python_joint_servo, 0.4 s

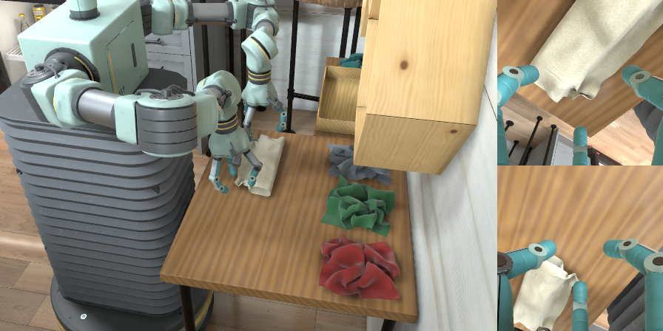R joints 106 32 -112 129 -122 86 76, 406 -123 97, 14 0 -99, -99 8 -14, 57, tips 0 -37 147, 32 18 147, -31 18 147. L joints 83 35 -85 121 -134 115 -61, 414 131 85, 1 0 -100, -31 -95 0, 98, tips 0 57 147, 49 -28 147, -49 -28 147. Torso joints 260. Base. Camera 618 -999 846, -16 77 -62, 98 20 0
right.servo_j([1.842, 0.564, -1.955, 2.252, -2.126, 1.493, 1.331])
right.gripper.move(0.057)
right.move_thumb(0.000, -0.037, 0.147)
right.move_index(0.032, 0.018, 0.147)
right.move_middle(-0.031, 0.018, 0.147)
left.servo_j([1.441, 0.618, -1.479, 2.107, -2.332, 2.008, -1.072])
left.gripper.move(0.098)
left.move_thumb(0.000, 0.057, 0.147)
left.move_index(0.049, -0.028, 0.147)
left.move_middle(-0.049, -0.028, 0.147)
torso.move(0.260)
base.move(0.000, 0.000, 0.000)

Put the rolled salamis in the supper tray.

right.servo_j([1.881, 0.653, -1.987, 2.252, -2.127, 1.479, 1.298])
right.gripper.move(0.051)
right.move_thumb(0.000, -0.035, 0.147)
right.move_index(0.030, 0.017, 0.147)
right.move_middle(-0.030, 0.017, 0.147)
left.servo_j([1.490, 0.570, -1.535, 2.032, -2.275, 1.940, -1.368])
left.gripper.move(0.107)
left.move_thumb(0.000, 0.061, 0.147)
left.move_index(0.053, -0.031, 0.147)
left.move_middle(-0.053, -0.031, 0.147)
